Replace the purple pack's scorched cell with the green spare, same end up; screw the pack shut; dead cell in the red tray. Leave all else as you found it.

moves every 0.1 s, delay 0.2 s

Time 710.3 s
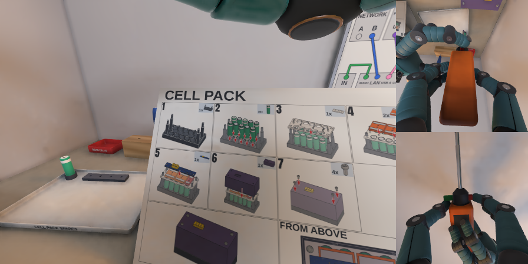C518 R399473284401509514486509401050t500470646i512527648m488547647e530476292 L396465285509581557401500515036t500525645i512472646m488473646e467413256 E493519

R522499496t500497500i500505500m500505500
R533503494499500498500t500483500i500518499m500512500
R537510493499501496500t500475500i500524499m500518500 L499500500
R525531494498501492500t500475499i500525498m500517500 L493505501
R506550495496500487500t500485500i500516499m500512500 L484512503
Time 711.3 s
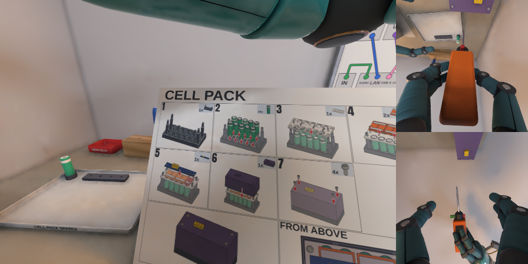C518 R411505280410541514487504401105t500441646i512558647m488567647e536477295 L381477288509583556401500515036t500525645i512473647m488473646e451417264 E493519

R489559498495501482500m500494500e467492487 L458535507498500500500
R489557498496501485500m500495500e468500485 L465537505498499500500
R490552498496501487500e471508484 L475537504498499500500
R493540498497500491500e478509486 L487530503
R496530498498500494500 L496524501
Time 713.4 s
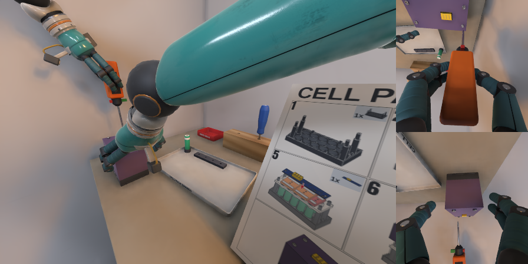C520 R458545327452571552426500432101t500441645i512558647m488558647e548478261 L432503364540585535432501574036t500525645i512473647m488473646e471431307 E532520

hold
hold
hold
R496506501
R491512503
R489515506
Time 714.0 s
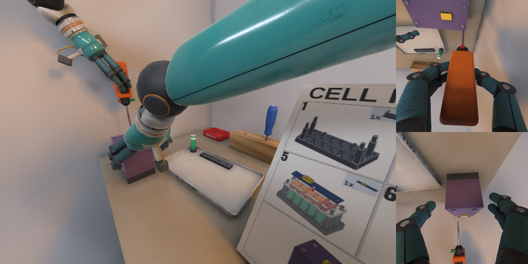C520 R459545327453571553425500433101t500441645i512558647m488558647e548478261 L433503365540585535433501574036t500525645i512473647m488473646e472431308 E533520

R490514509
R491514510
R492512509
R495507505
hold
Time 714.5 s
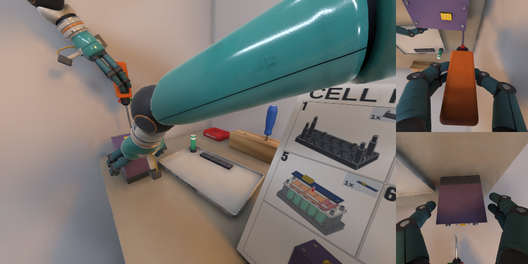C520 R453554332453571553425500433101t500441645i512558647m488558647e538485260 L433503365540585535433501574036t500525645i512473647m488473646e472431308 E533520

hold
hold
Rt500507500i500492500m500493500 L500501498500501500500
Rt500511500i500489500m500489500 L499503496
Ri500489500m500489500 L499502496
Rt500507500i500489500m500489500
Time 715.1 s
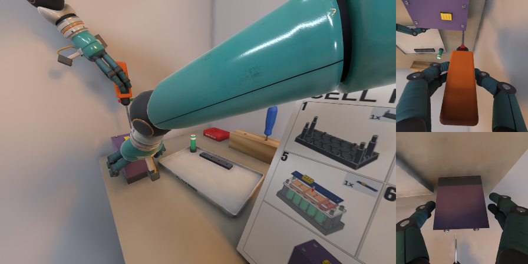C520 R453554332453571553425500433094t500444645i512555647m488555647e538485260 L433504365540585534434501575036t500525645i512473647m488473646e472431308 E533520

Rt500500501i500489500m500489500
Rt500497501i500499500m500499500
Rt500510500i500492499m500493499
Rt500526497i500484498m500485498
Rt500531496i500478497m500478497
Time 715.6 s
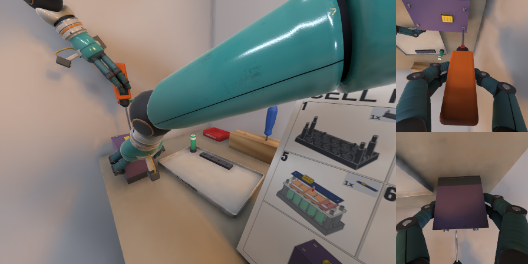C520 R453554332453571553425500433078t500448646i512544647m488544647e538485260 L433504364540585534434501575036t500525645i512473646m488473646e472431308 E533520

Rt500528496i500478497m500478497
Rt500534493i500470494m500471494
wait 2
L500500500500501501500
L499502500
L499503499
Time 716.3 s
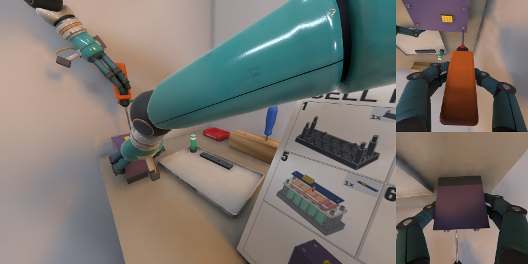C520 R453554332453571553425500433074t500452646i512543646m488543647e538485260 L433504364540585534434501575036t500525645i512473647m488473646e472432308 E533520

L500504499
L500508500
L500511500
L500507499
hold
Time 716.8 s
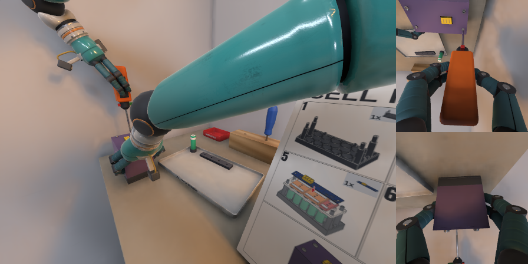C520 R453554332453571553426500433074t500452645i512543646m488543646e538485260 L433507364540585534435501576036t500525645i512473647m488473646e472433309 E533520

hold
L499505500
hold
hold
hold
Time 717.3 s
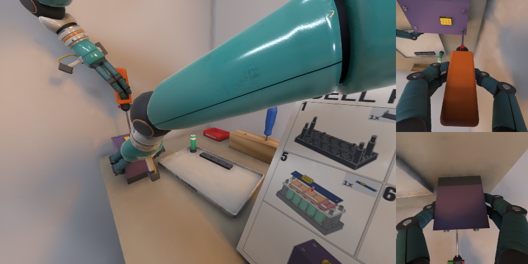C520 R453554332453571553425500433074t500452645i512543646m488543647e537486260 L433508364540585534435501576036t500525645i512473646m488473646e472434309 E533520

L500505500
hold
hold
hold
hold
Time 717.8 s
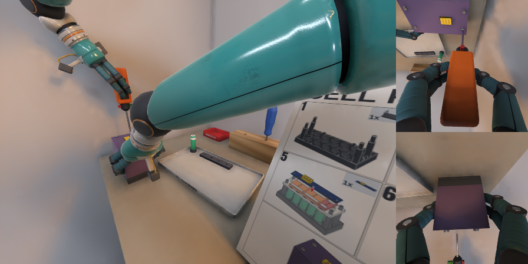C520 R453554332453571553425500433074t500452645i512543646m488543647e537486260 L433508364541585534435501576035t500525645i512473646m488473646e472433309 E533520

hold
hold
hold
hold
hold
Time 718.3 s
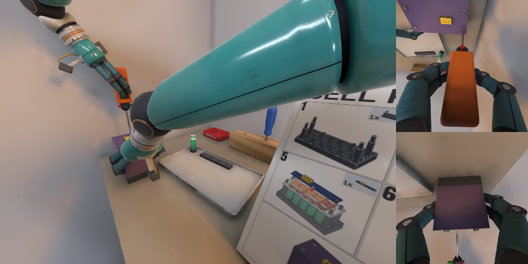C520 R453554332453571553425500433074t500452645i512543646m488543647e537486260 L433507364541585534435501576035t500525645i512473646m488473646e472433309 E533520

hold
hold
hold
hold
hold
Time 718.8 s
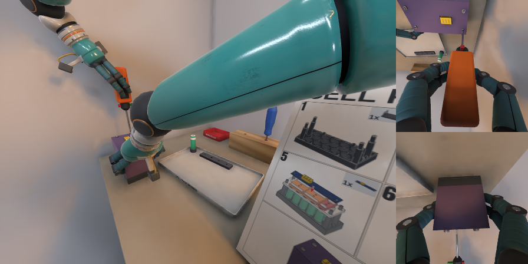C520 R453554332453571553425500433074t500452645i512543646m488543647e537486260 L433507364541585534435501576035t500525645i512473646m488473646e472433309 E533520

hold
hold
hold
hold
hold
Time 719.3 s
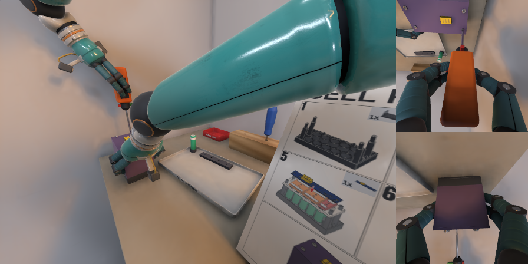C520 R453554332453571553425500433074t500452645i512543646m488543647e537486260 L433507364541585534435501576035t500525645i512473646m488473646e472433309 E533520

hold
hold
hold
hold
hold
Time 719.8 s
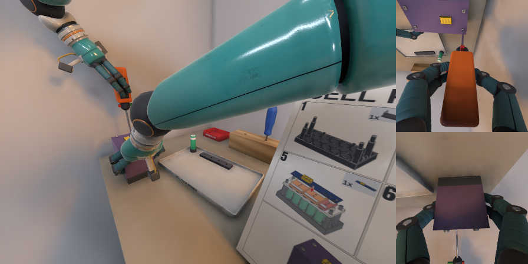C520 R453554332453571553425500433074t500452645i512543646m488543647e537486260 L433507364541585534435501576035t500525645i512473646m488473646e472433309 E533520

hold
hold
hold
hold
L499501499
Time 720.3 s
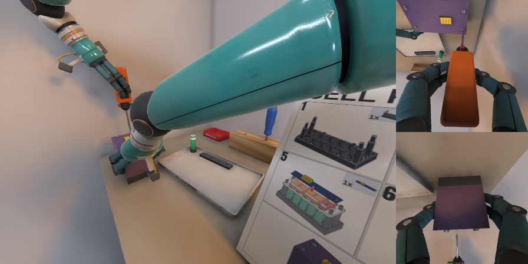C520 R453554332453571553425500433074t500452645i512543646m488543647e537486260 L433507364541585534435501576035t500525645i512473646m488473646e472433309 E533520

L499496499
L500490500
L499486499
L492491492
L484498486
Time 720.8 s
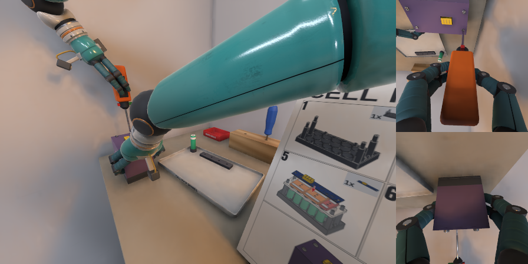C520 R453554332453571553425500433074t500452645i512543646m488543646e538485260 L433504364540585534434501576036t500526645i512473646m488473646e472431308 E533520

L480500483e488494502
L481501484e488494502
L489501490e492497502
hold
hold
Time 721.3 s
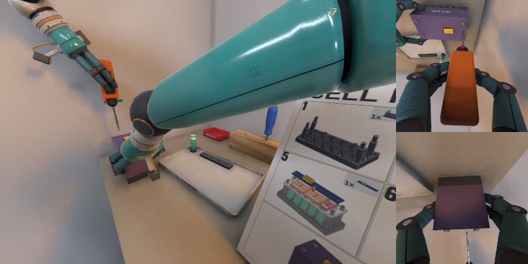C520 R453554332453571553425500433074t500452645i512543646m488543646e538485260 L425503357540585534434501576036t500526645i512473646m488473646e467429309 E533520

L500499500
L500500499
L500504499
L500508499499499501500
L500512499
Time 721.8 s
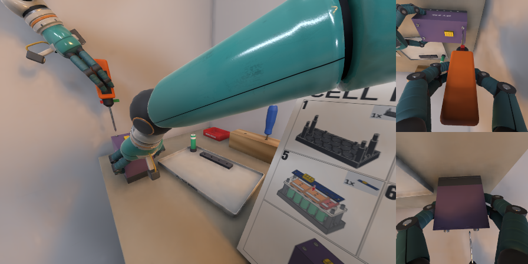C520 R453554332453571553425500433074t500452645i512543646m488543646e538485260 L425503356540585534435501576036t500526645i512473646m488473646e467428309 E533520

L500513500500500500500
L500509500
hold
hold
hold
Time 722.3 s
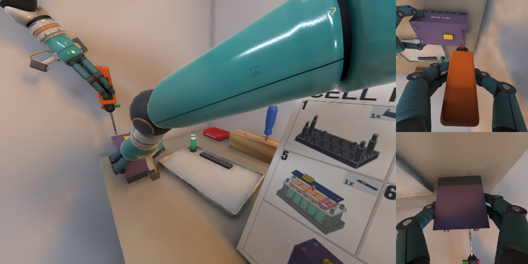C520 R453554332453571553425500433074t500452645i512543646m488543646e538485261 L425508357540585534434501575035t500526645i512473646m488473646e467431310 E533520

hold
hold
hold
hold
hold
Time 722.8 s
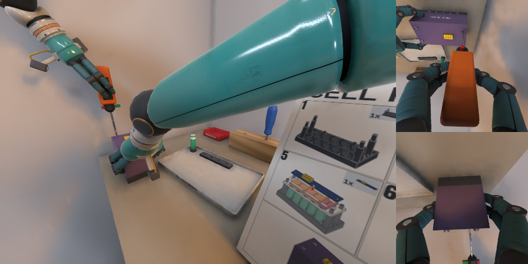C520 R453554332453571553425500433074t500452645i512543646m488543646e538485261 L425507357540585534434501575035t500526645i512473646m488473646e467431310 E533520

hold
hold
hold
hold
hold
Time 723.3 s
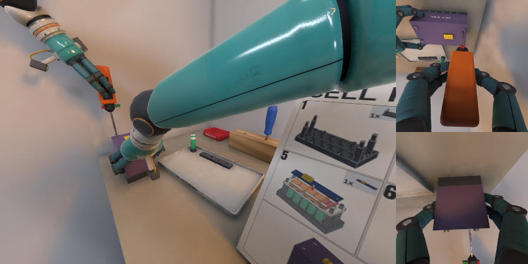C520 R453554332453571553425500433074t500452645i512543646m488543646e538485261 L425507357540585534434501575035t500526645i512473646m488473646e467431310 E533520

hold
hold
hold
hold
hold
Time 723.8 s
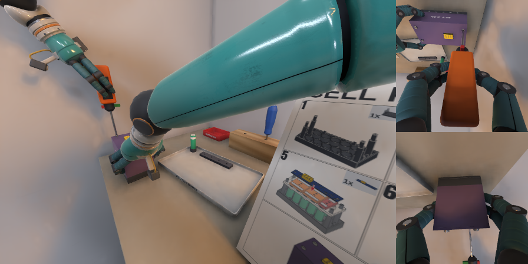C520 R453554332453571553425500433074t500452645i512543646m488543647e538485261 L425507357540585534434501575035t500526645i512473646m488473646e467430310 E533520

hold
hold
hold
hold
hold
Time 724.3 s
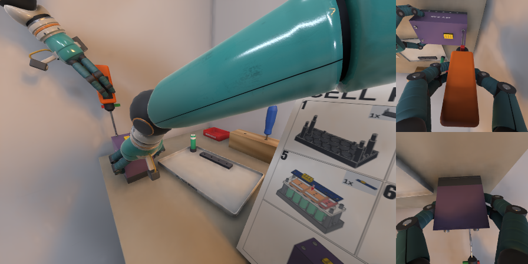C520 R453554332453571553425500433074t500452645i512543646m488543647e538485261 L425507357540585534434501575035t500526645i512473646m488473646e467430310 E533520

hold
hold
hold
hold
hold
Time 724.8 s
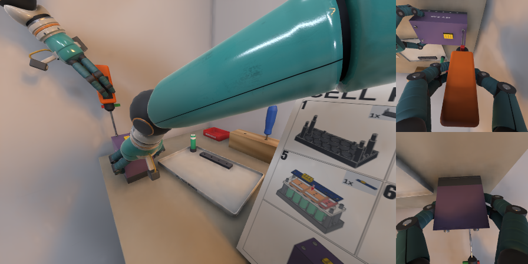C520 R453554332453571553425500433074t500452645i512543646m488543647e538485261 L425507357540585534434501575035t500526645i512473646m488473646e467430310 E533520

hold
hold
hold
hold
hold
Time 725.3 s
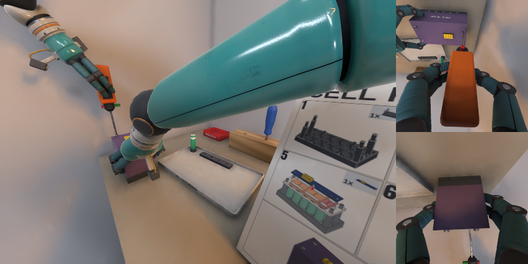C520 R453554332453571553425500433074t500452645i512543646m488543647e538485261 L425507357540585534434501575035t500526645i512473646m488473646e467430310 E533520

hold
hold
L500501499
L500495499
L500490500
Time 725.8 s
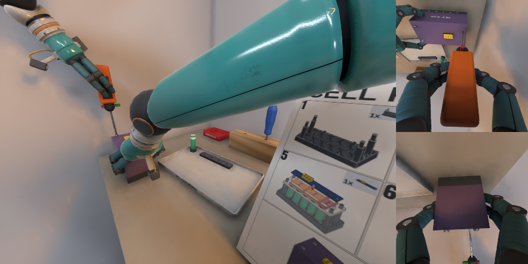C520 R453554332453571553425500433074t500452645i512543646m488543646e538485261 L425507357540585534434501575035t500526645i512473646m488473646e467430310 E533520

L501486499
L508491491
L516497481
L526500470
L533500462
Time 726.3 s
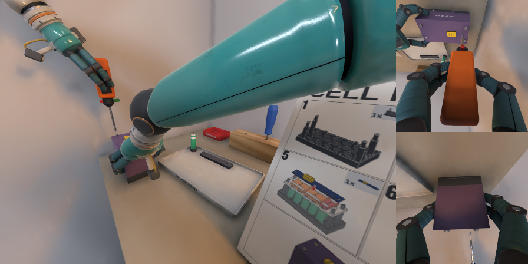C520 R453554332453571553425500433074t500452645i512543646m488543646e538485260 L428503352540585534434501575036t500526645i512473646m488473646e472427306 E533520

L536501458e534491469
L535501458e533493467
L528501466e527495471
L520501476
L510500487
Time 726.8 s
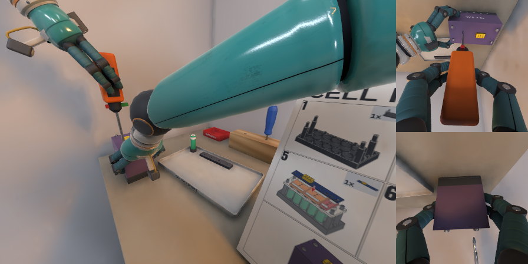C520 R453554332453571553425500433074t500452645i512543646m488543646e538485260 L445503334539585534434501575036t500526645i512473646m488473646e486424293 E533520

hold
hold
hold
L501504499
L501508498501501500500
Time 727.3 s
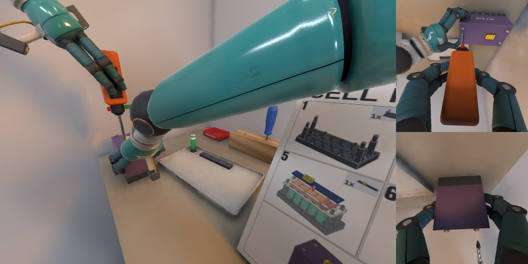C520 R453554332453571553425500433074t500452645i512543646m488543646e538485260 L449503329540586533434501575036t500526645i512473646m488473646e492424288 E533520

L500512499
L500513500500500500500
L500508500
hold
hold
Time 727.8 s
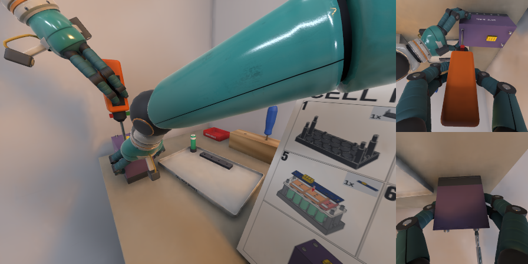C520 R453554332453571553425500433074t500452645i512543646m488543646e538485260 L449508329540585534435501576035t500526645i512473646m488473646e491426290 E533520

hold
L500505499
hold
hold
hold
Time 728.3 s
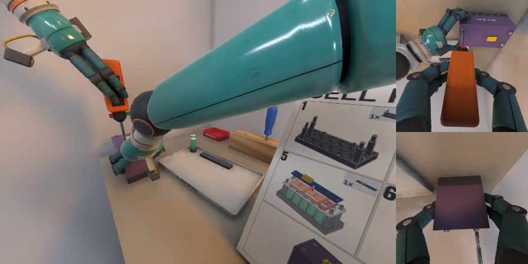C520 R453554332453571553425500433074t500452645i512543646m488543646e537486260 L449508329540585534435501576035t500526645i512473646m488473646e491426290 E533520

hold
hold
hold
hold
hold
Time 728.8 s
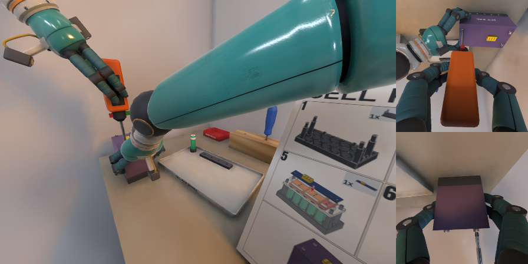C520 R453554332453571553425500433074t500452645i512543646m488543646e537486260 L449507329540585534435501576035t500526645i512473646m488473646e491426290 E533520

hold
hold
Lt500470486i500525492m500525492
hold
hold
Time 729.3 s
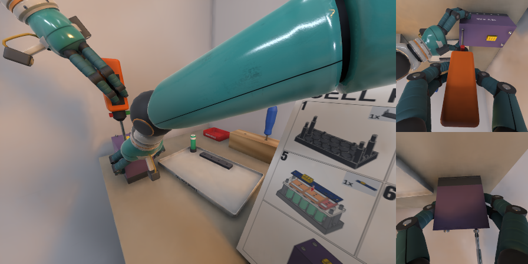C520 R453554332453571553425500433074t500452645i512543646m488543646e537486260 L449507329540585534435501576035t500526645i512473646m488473646e491426290 E533520

hold
hold
hold
hold
hold
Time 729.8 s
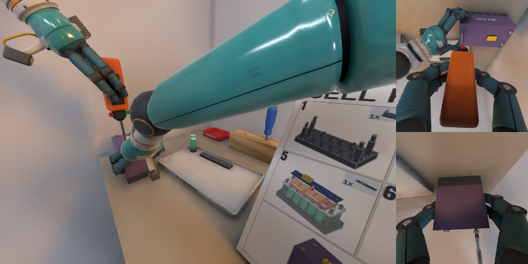C520 R453554332453571553425500433074t500452645i512543646m488543646e537486260 L449507329540585534435501576035t500525645i512473646m488473646e491426290 E533520

hold
hold
hold
hold
hold
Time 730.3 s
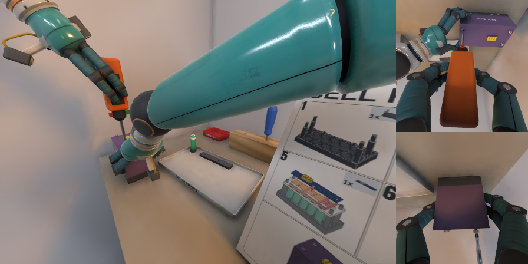C520 R453554332453571553425500433074t500452645i512543646m488543646e537486260 L449507329540585534435501576035t500525645i512473646m488473646e491426290 E533520

hold
hold
hold
hold
hold
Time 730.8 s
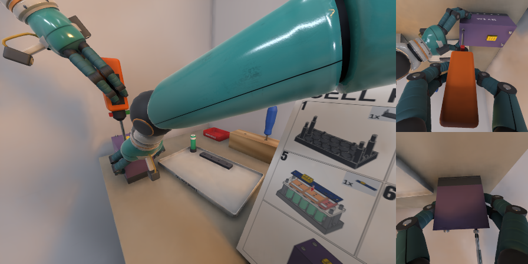C520 R453554332453571553425500433074t500452645i512543646m488543646e537486260 L449507329540585534435501576035t500525645i512473646m488473646e491426290 E533520

hold
hold
L499506500
L499502500
L500496500
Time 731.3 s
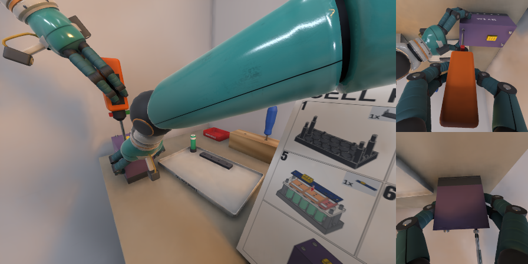C520 R453554332453571553425500433074t500452645i512543646m488543646e537486260 L449507329540585534435501576035t500525645i512473646m488473646e491426290 E533520

L500490500
L502487501
L509491506
L516497513
L520501517e511505491
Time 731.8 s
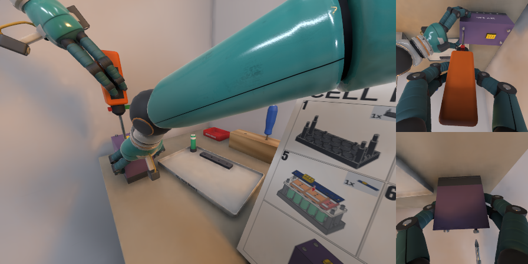C520 R453554332453571553425500433074t500452645i512543646m488543646e538485260 L450503329540585534435501576036t500525645i512473647m488473646e492424288 E533520

L520501516
L512500509
hold
hold
hold
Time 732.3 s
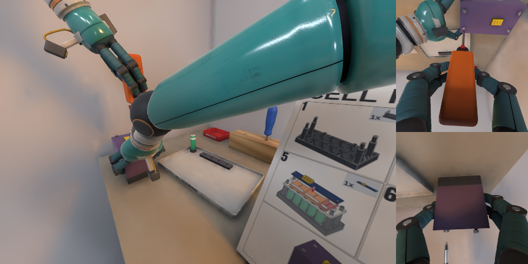C520 R453554332453571553425500433074t500452645i512543646m488543646e537485260 L458504336540585534435501576036t500525645i512473647m488473646e497427283 E533520

hold
L500504500499500499500
L499509501
L499513501
L500513500
L500509499
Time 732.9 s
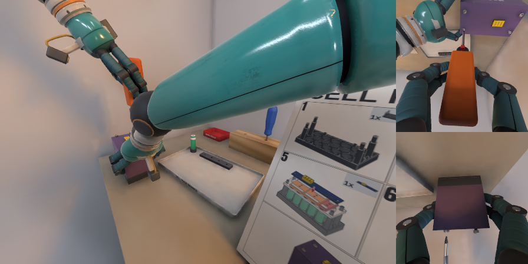C520 R453554332453571553425500433074t500452645i512543646m488543646e537486260 L457506337541585533435502576036t500525645i512473647m488473646e497428285 E533520

hold
hold
hold
hold
hold
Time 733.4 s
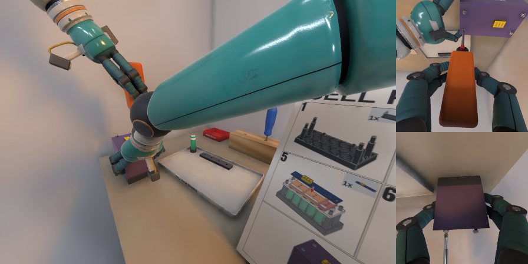C520 R453554332453571553425500433074t500452645i512543646m488543646e537486260 L457508337541585533435502576035t500525645i512473646m488473646e496429287 E533520

hold
hold
hold
hold
hold
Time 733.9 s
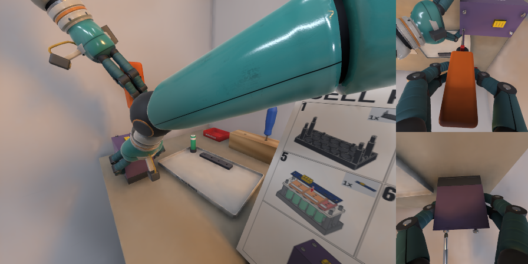C520 R453554332453570553425500433074t500452645i512543646m488543646e537486260 L458508337541585533435502576035t500525644i512473646m488473646e496429287 E533520

hold
hold
hold
hold
hold
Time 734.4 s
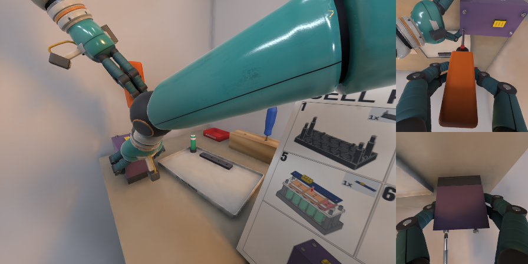C520 R453554332453570553425500433074t500452645i512543646m488543646e537486260 L458507337541585534435502576035t500525644i512473646m488473646e496429287 E533520

hold
hold
hold
hold
hold
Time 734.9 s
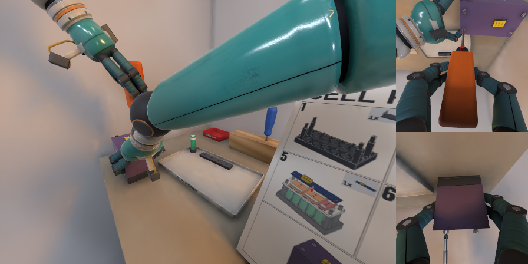C520 R453554332453570553425500433074t500452645i512543646m488543646e537486260 L458507337541585534435502576035t500525644i512473646m488473646e496429287 E533520

hold
hold
hold
hold
hold
